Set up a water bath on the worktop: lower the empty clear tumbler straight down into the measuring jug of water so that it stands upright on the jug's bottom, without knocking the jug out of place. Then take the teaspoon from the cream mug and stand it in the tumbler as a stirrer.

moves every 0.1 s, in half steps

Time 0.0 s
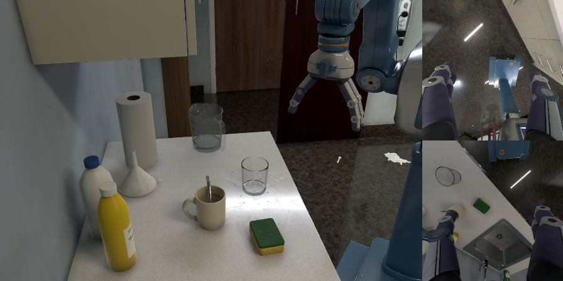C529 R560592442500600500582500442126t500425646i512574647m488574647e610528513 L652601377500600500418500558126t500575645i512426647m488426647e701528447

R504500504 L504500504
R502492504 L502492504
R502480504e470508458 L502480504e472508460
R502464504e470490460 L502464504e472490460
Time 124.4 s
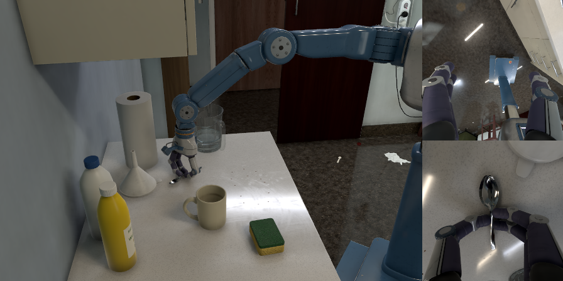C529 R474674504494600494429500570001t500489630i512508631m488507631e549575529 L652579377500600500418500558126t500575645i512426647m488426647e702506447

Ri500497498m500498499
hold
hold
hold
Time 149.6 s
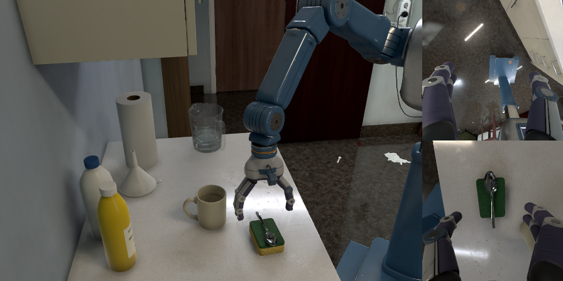C529 R529653437503599485402500482108t500437646i512562647m488562647e572542496 L652579377500600500418500558126t500575645i512426647m488426647e702506447

R504498518480496494500t500507500i500489500m500490500
R504496520476494494500t500505500i500488500m500490500
R504496520476494494500t500505500i500489500m500490500
R504496522476496492500t500506500i500489500m500490500
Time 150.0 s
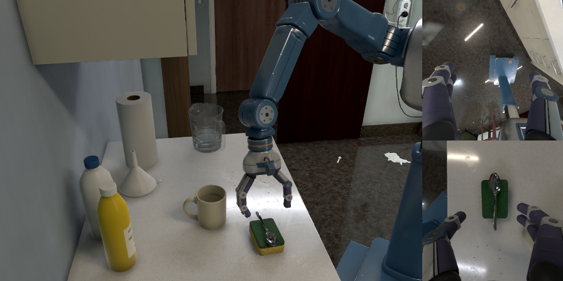C529 R530653439509595469403502478090t500443646i512549647m488551647e567541505 L652579377500600500418500558126t500575645i512426647m488426647e702506447

R504498522476496494500t500507500i500488500m500489500
R504498522476496496500t500508500i500488500m500489500
R504498524476498498500t500509500i500488500m500489500
R504498524476498498500t500509500i500488500m500488500
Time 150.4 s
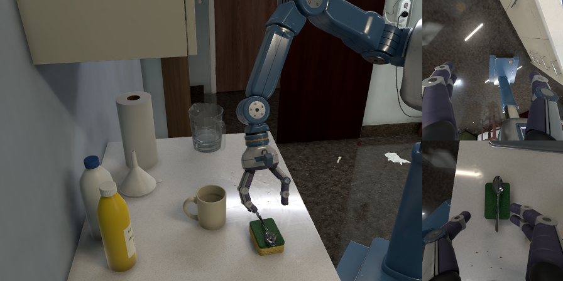C529 R531653441513588455403501475070t500451646i512537647m488540647e562541516 L652579377500600500418500558126t500575645i512426647m488426647e702506447

R502500526476498498500t500509500i500488500m500488500
R500500526474498500500t500508500i500488500m500488500
R500500528474500502500t500511499i500489499m500487499
R500502528474500502500t500512499i500494499m500494499
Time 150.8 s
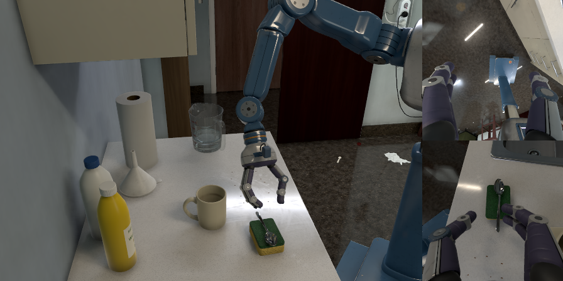C529 R531653444514578439404497474045t500462646i512523647m488526647e557545528 L652579377500600500418500558126t500575645i512426647m488426647e702506447

R498502530476500504500t500512500i500496500m500494500
R498504530476498506500t500512500m500496500
R498506530476500508500t500502500i500498500m500497500
R496508530478500510500t500510496i500491497m500489497
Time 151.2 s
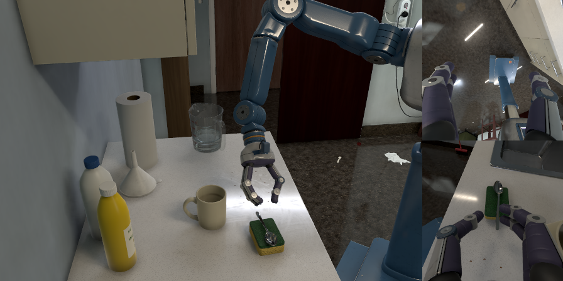C529 R531655448511565425404487475028t500475646i512519646m488520647e553551539 L652579377500600500418500558126t500575645i512426647m488426647e702506447

R494510530478500512500t500504499i500498499m500497499
R494510530480498514500t500513496i500492497m500492497
R492512530482500518500t500500502i500504502m500504502
R490514528484500520500t500502500i500499500m500499500
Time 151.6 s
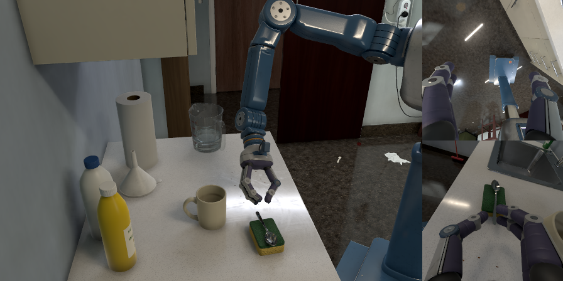C529 R529658452505555416406474477015t500483644i512515645m488515646e551558546 L652579377500600500418500558126t500575645i512426647m488426647e702506447

R490514526486500522500t500496503i500505502m500505502
R490514524488500522500t500498501
R490516524490500524500t500498501
R488516522492500526500
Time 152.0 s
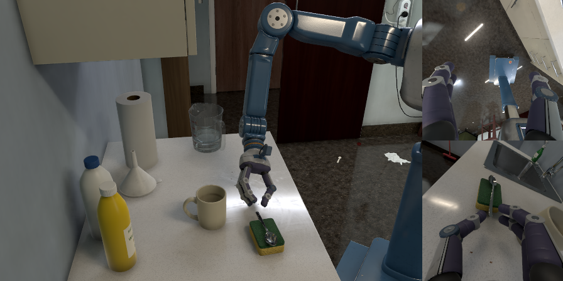C529 R527661455497547412412457480021t500480645i512518646m488518647e550563548 L652579377500600500418500558126t500575645i512426647m488426647e702506447

R490514520494500522500
R494512516494500518500i500501500
R496508514496500514500
R496502512498500510500
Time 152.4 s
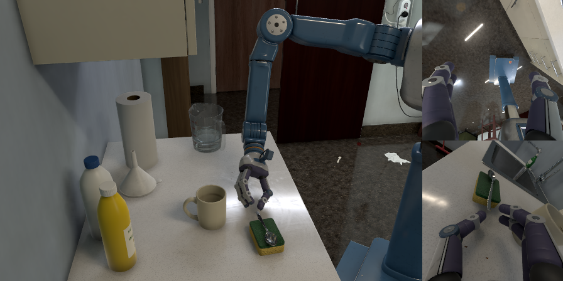C529 R525664456492543410418446481021t500480645i512519646m488518647e549566545 L652579377500600500418500558126t500575645i512426647m488426647e702506447

R498498512
hold
hold
hold
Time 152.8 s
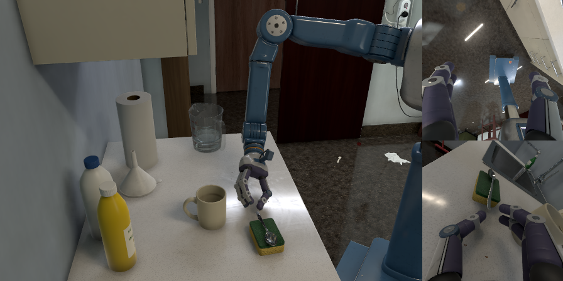C529 R525664457492542410418445481022t500480645i512519646m488518647e549566545 L652579377500600500418500558126t500575645i512426647m488426647e702506447

hold
R500496508
hold
hold
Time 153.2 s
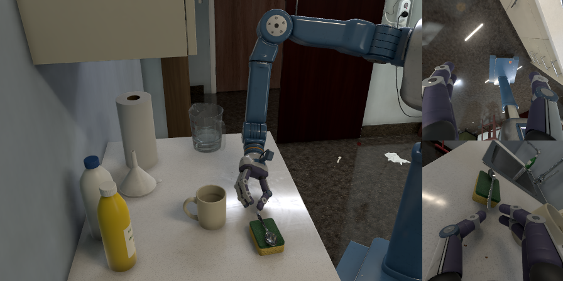C529 R525664457492542410418445481022t500480645i512519646m488518647e549566545 L652579377500600500418500558126t500575645i512426647m488426647e702506447

hold
hold
hold
hold
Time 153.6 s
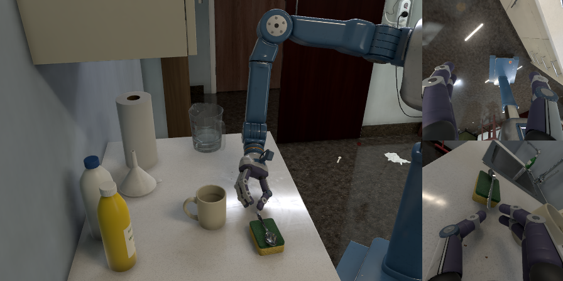C529 R525664457492542410418445481022t500480645i512519646m488518647e549566545 L652579377500600500418500558126t500575645i512426647m488426647e702506447

hold
hold
hold
hold
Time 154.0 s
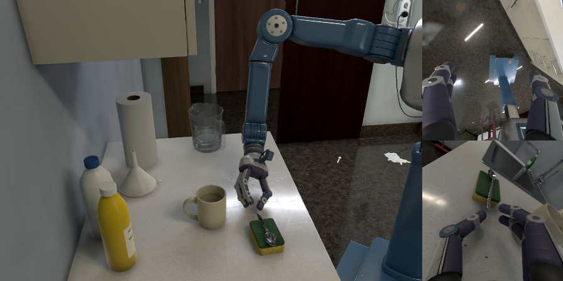C529 R525664457492542410418445481022t500480645i512519646m488518647e549566545 L652579377500600500418500558126t500575645i512426647m488426647e702506447

hold
hold
hold
hold
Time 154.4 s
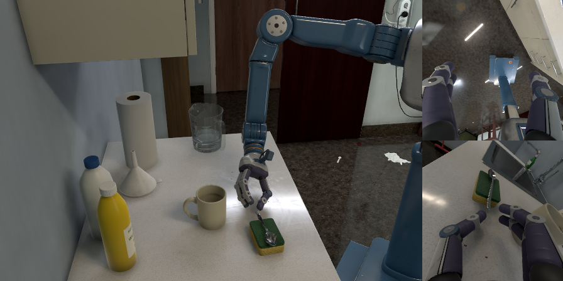C529 R525664457492542410418445481022t500480645i512519646m488518647e549566545 L652579377500600500418500558126t500575645i512426647m488426647e702506447

hold
hold
hold
hold
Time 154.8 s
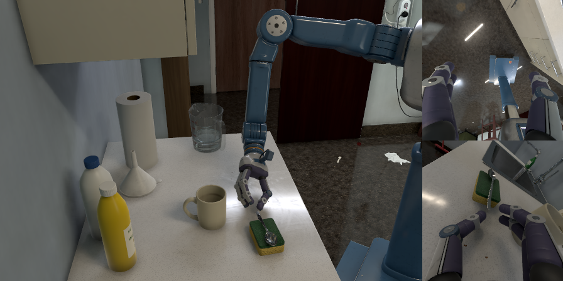C529 R525664457492542410418445481022t500480645i512519646m488518647e549566545 L652579377500600500418500558126t500575645i512426647m488426647e702506447

hold
hold
hold
hold
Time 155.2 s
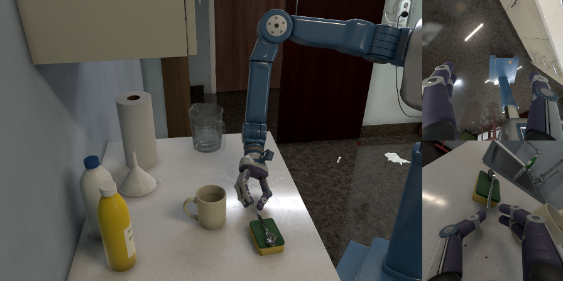C529 R525664457492542410418445481022t500480645i512519646m488518647e549566545 L652579377500600500418500558126t500575645i512426647m488426647e702506447

hold
hold
hold
hold
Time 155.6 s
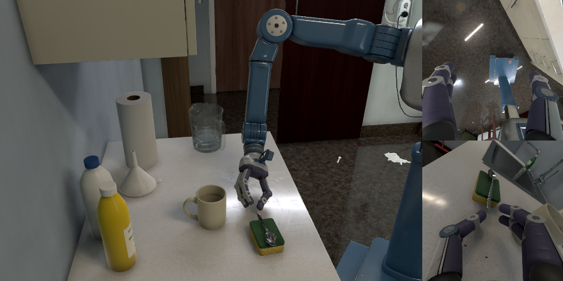C529 R525664457492542410418445481022t500480645i512519646m488518647e549566545 L652579377500600500418500558126t500575645i512426647m488426647e702506447

hold
hold
hold
hold
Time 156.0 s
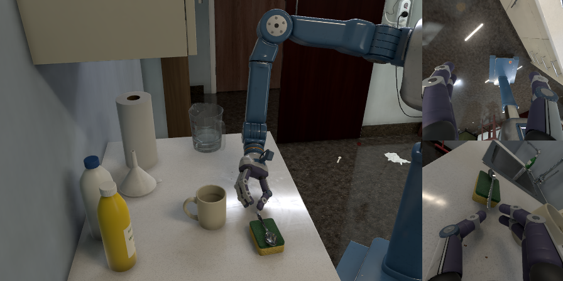C529 R525664457492542410418445481022t500480645i512519646m488518647e549566545 L652579377500600500418500558126t500575645i512426647m488426647e702506447

hold
hold
R502500502
R504506496
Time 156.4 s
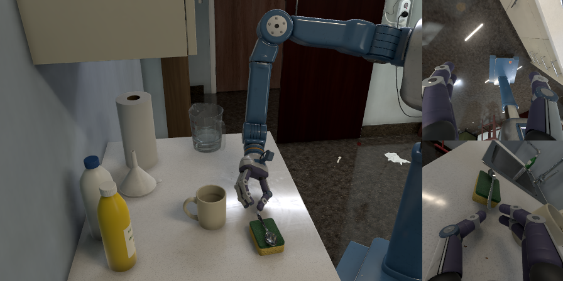C529 R525665456492542410418445482022t500480645i512519646m488518647e549566544 L652579377500600500418500558126t500575645i512426647m488426647e702506447

R504510488502502500500
R504514484
R506510482
R506506486
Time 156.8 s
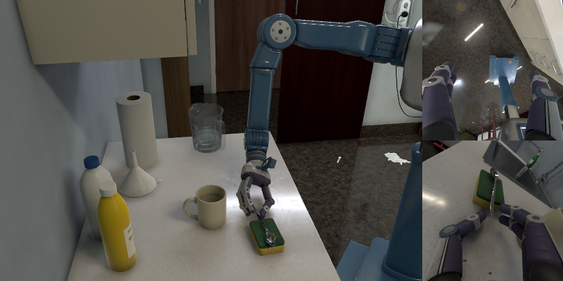C529 R526668451492543410418446482022t500480645i512519646m488518647e549567534 L652579377500600500418500558126t500575645i512426647m488426647e702506447

R504502490
R502498492
hold
hold
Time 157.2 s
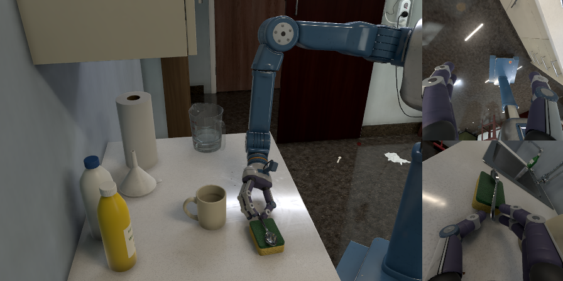C529 R527668449492543410418446482022t500480645i512519646m488518647e550567529 L652579377500600500418500558126t500575645i512426647m488426647e702506447

hold
hold
hold
hold
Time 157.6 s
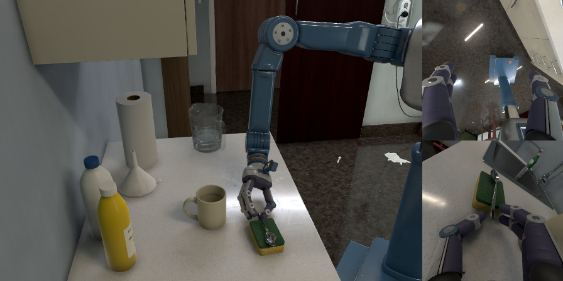C529 R526668449492543410418446482022t500480645i512519646m488518647e550567529 L652579377500600500418500558126t500575645i512426647m488426647e702506447

R500498508
hold
hold
R500496508
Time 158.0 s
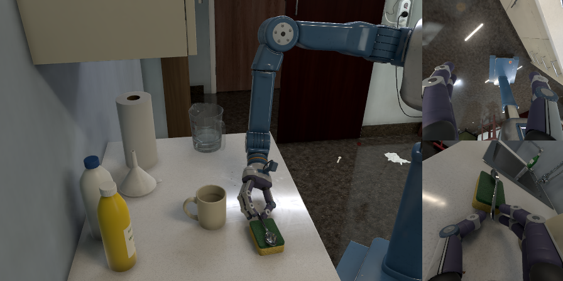C529 R526668449492543410418446482022t500480645i512519646m488518647e550567529 L652579377500600500418500558126t500575645i512426647m488426647e702506447

hold
hold
Rt500503500i500497500m500496500
Rt500505500i500495500m500495500
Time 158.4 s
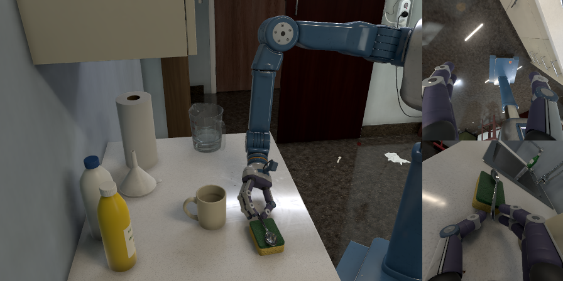C529 R526668449492543410418446482019t500481645i512518646m488517647e550567530 L652579377500600500418500558126t500575645i512426647m488426647e702506447

Rm500495500
Rt500505500i500495500m500495500
Rt500505500i500495500m500495500
Rt500505500i500495500m500495500
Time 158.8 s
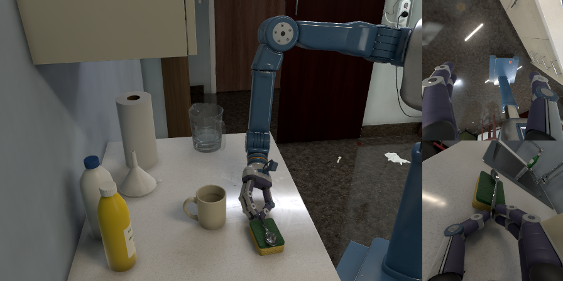C529 R526668449492543410418446482007t500488645i512512647m488511647e550567530 L652579377500600500418500558126t500575645i512426647m488426647e702506447

Rt500505500i500495500m500494500
Rt500505500i500495500m500494500
Rt500505500i500495500
Rt500501500i500499500m500498500
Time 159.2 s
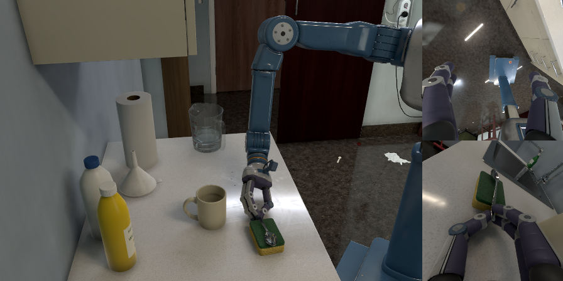C529 R526668449492543410418446482000t500492646i512508647m488506647e550567530 L652579377500600500418500558126t500575645i512426647m488426647e702506447

Rt500503498i500497498m500497498
Rt500506497i500494497m500496498
Rm500496497
Rt500506497m500496498
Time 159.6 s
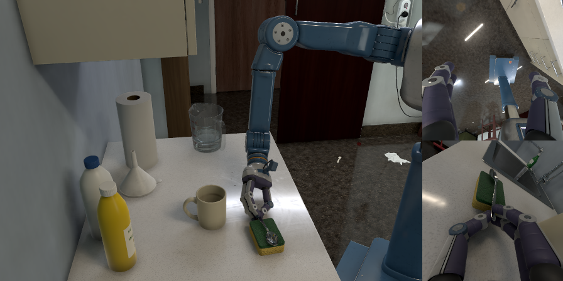C529 R526668449491543410418446482000t500494645i512508646m488503645e550567530 L652579377500600500418500558126t500575645i512426647m488426647e702506447

Ri500494498
hold
Rt500505498
hold
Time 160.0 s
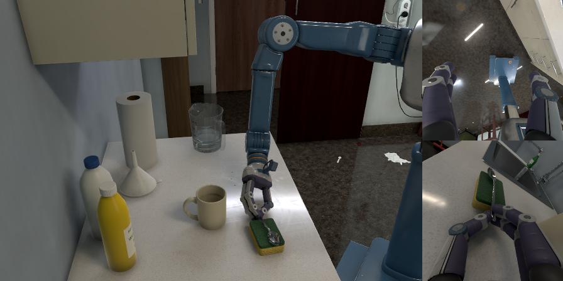C529 R526668449491543410418446482000t500494645i512507646m488503645e550567530 L652579377500600500418500558126t500575645i512426647m488426647e702506447

hold
hold
hold
hold
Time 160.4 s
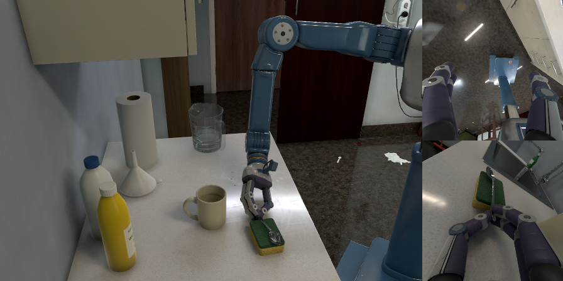C529 R526668449492543410418446482000t500494645i512507646m488503645e550567530 L652579377500600500418500558126t500575645i512426647m488426647e702506447

hold
hold
hold
hold
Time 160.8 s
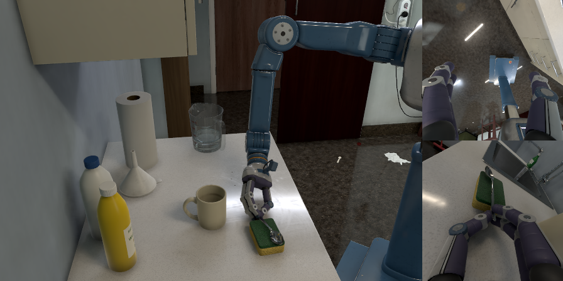C529 R526668449492543410418446482000t500494645i512507646m488503645e550567530 L652579377500600500418500558126t500575645i512426647m488426647e702506447

hold
hold
hold
hold
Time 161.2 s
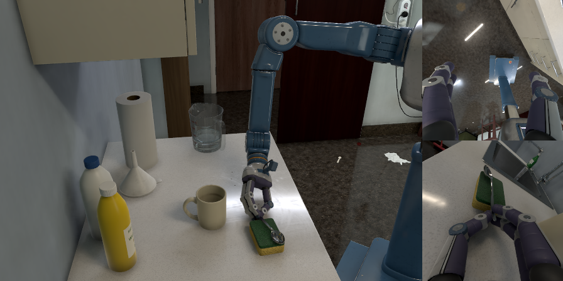C529 R526668449492543410418446482000t500494645i512507646m488503645e550567530 L652579377500600500418500558126t500575645i512426647m488426647e702506447

hold
hold
hold
hold
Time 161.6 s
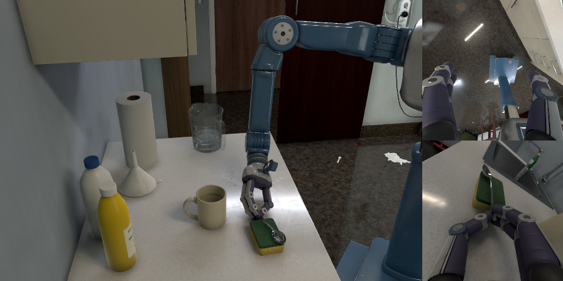C529 R526668449492543410418446482000t500494645i512507646m488503645e550567530 L652579377500600500418500558126t500575645i512426647m488426647e702506447

hold
hold
hold
hold
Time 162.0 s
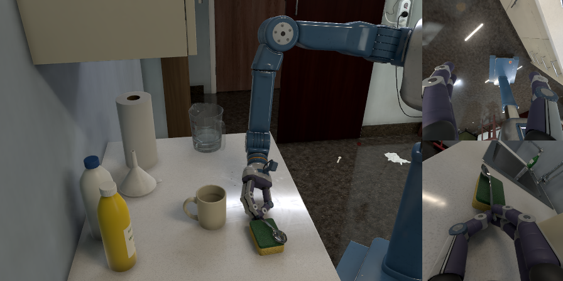C529 R526668449492543410418446482000t500494645i512507646m488503645e550567530 L652579377500600500418500558126t500575645i512426647m488426647e702506447

hold
hold
hold
hold
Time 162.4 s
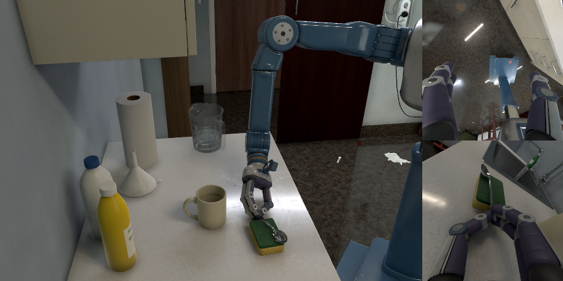C529 R526668449492543410418446482000t500494645i512507646m488503645e550567530 L652579377500600500418500558126t500575645i512426647m488426647e702506447

hold
hold
hold
hold
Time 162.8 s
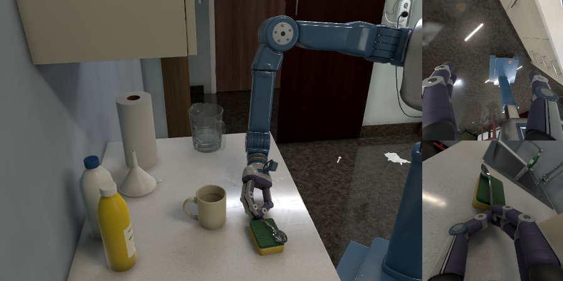C529 R526668449492543410418446482000t500494645i512507646m488503645e550567530 L652579377500600500418500558126t500575645i512426647m488426647e702506447

hold
hold
hold
hold
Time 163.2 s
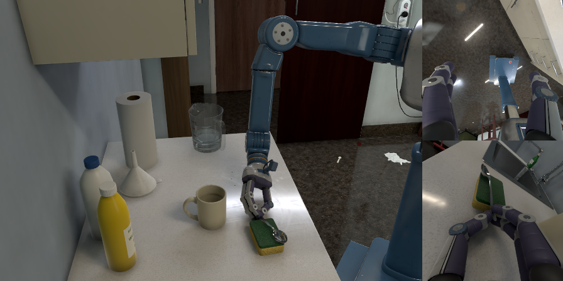C529 R526668449492543410418446482000t500494645i512507646m488503645e550567530 L652579377500600500418500558126t500575645i512426647m488426647e702506447

hold
hold
hold
hold
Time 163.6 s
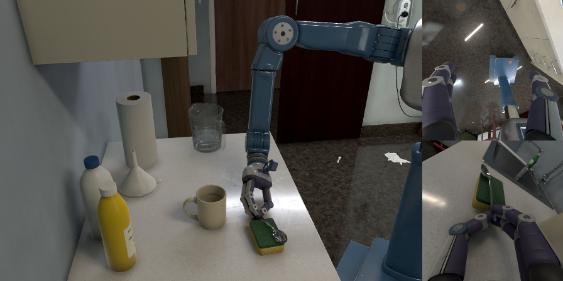C529 R526668449492543410418446482000t500494645i512507646m488503645e550567530 L652579377500600500418500558126t500575645i512426647m488426647e702506447

hold
hold
hold
hold
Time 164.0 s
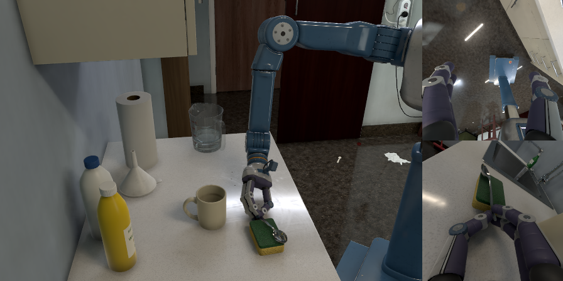C529 R526668449492543410418446482000t500494645i512507646m488503645e550567530 L652579377500600500418500558126t500575645i512426647m488426647e702506447

hold
hold
hold
hold
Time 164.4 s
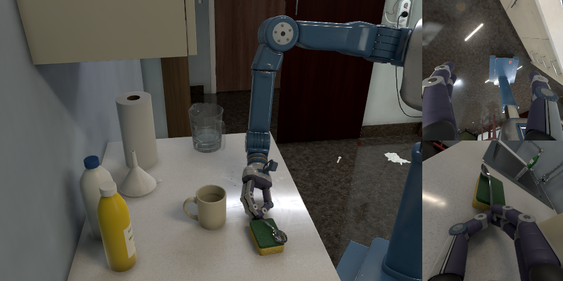C529 R526668449492543410418446482000t500494645i512507646m488503645e550567530 L652579377500600500418500558126t500575645i512426647m488426647e702506447

hold
hold
hold
hold
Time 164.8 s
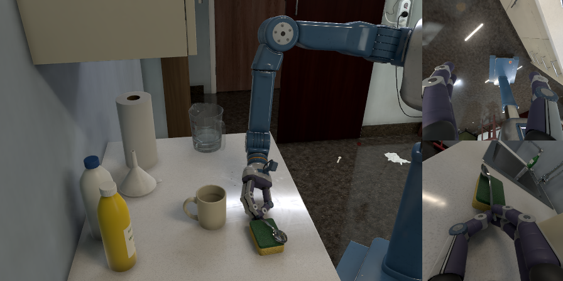C529 R526668449492543410418446482000t500494645i512507646m488503645e550567530 L652579377500600500418500558126t500575645i512426647m488426647e702506447

hold
hold
hold
hold
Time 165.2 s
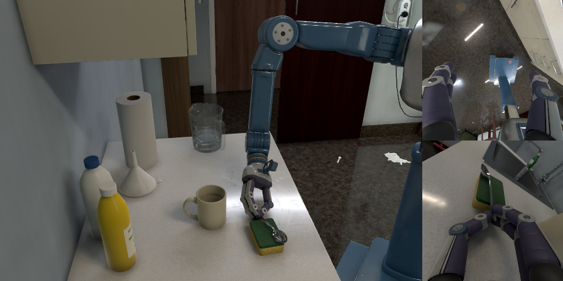C529 R526668449492543410418446482000t500494645i512507646m488503645e550567530 L652579377500600500418500558126t500575645i512426647m488426647e702506447

hold
hold
hold
hold
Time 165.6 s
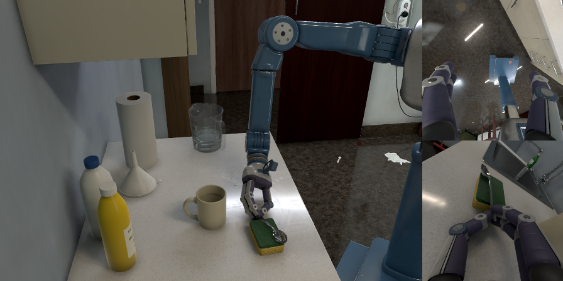C529 R526668449492543410418446482000t500494645i512507646m488503645e550567530 L652579377500600500418500558126t500575645i512426647m488426647e702506447

hold
hold
hold
hold
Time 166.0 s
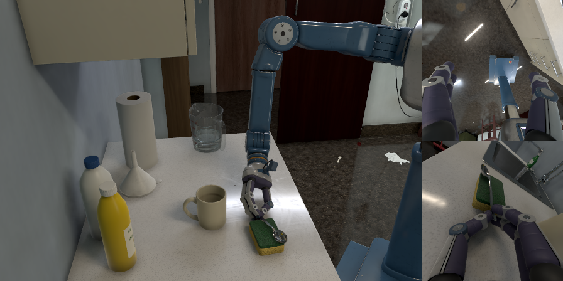C529 R526668449492543410418446482000t500494645i512507646m488503645e550567530 L652579377500600500418500558126t500575645i512426647m488426647e702506447

hold
hold
hold
hold
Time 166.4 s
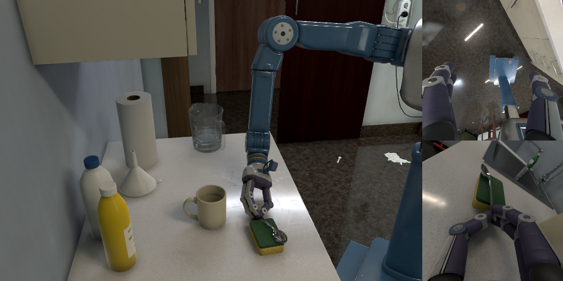C529 R526668449492543410418446482000t500494645i512507646m488503645e550567530 L652579377500600500418500558126t500575645i512426647m488426647e702506447

hold
hold
hold
hold
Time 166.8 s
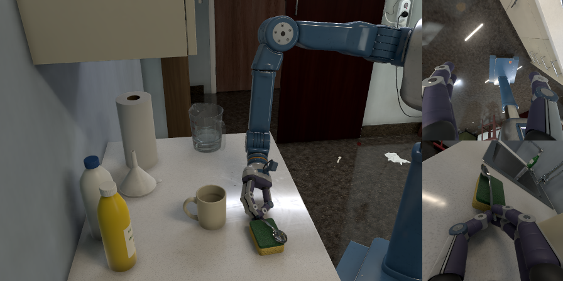C529 R526668449492543410418446482000t500494645i512507646m488503645e550567530 L652579377500600500418500558126t500575645i512426647m488426647e702506447

hold
hold
hold
hold
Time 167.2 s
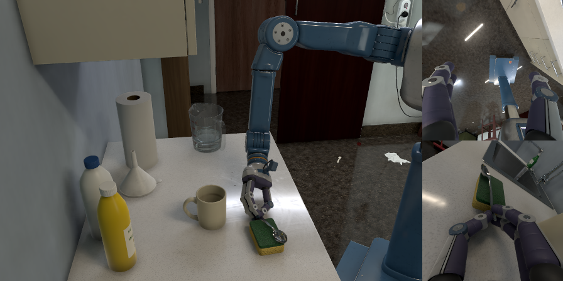C529 R526668449492543410418446482000t500494645i512507646m488503645e550567530 L652579377500600500418500558126t500575645i512426647m488426647e702506447

hold
hold
hold
hold
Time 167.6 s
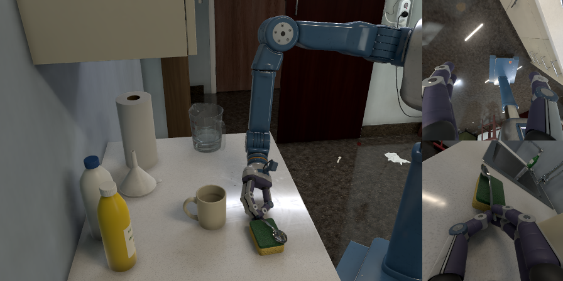C529 R526668449492543410418446482000t500494645i512507646m488503645e550567530 L652579377500600500418500558126t500575645i512426647m488426647e702506447

hold
hold
hold
hold
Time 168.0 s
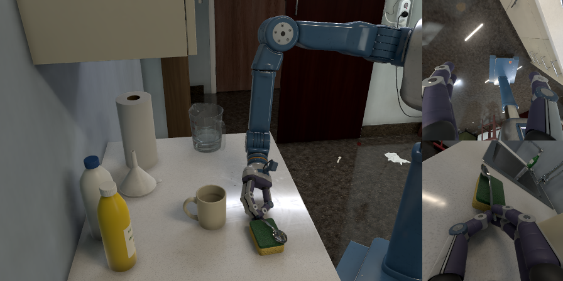C529 R526668449492543410418446482000t500494645i512507646m488503645e550567530 L652579377500600500418500558126t500575645i512426647m488426647e702506447

hold
hold
hold
hold
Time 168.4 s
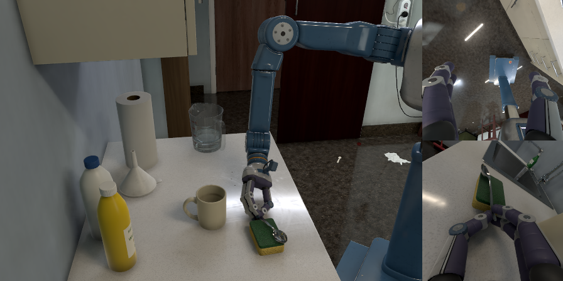C529 R526668449492543410418446482000t500494645i512507646m488503645e550567530 L652579377500600500418500558126t500575645i512426647m488426647e702506447

hold
hold
hold
hold
